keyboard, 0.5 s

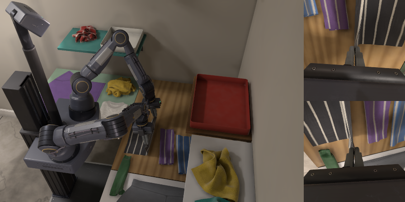R -57 1292 989, 15 96 -25, 96 -21 -21, 2. L -8 1305 1215, 20 98 -5, -95 21 22, 3. Base. Camera 2154, -1 70 72, 100 2 0

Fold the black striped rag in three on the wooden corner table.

R> d12 f21 s3 l2 z2 L> d13 f21 s3 l2 z2
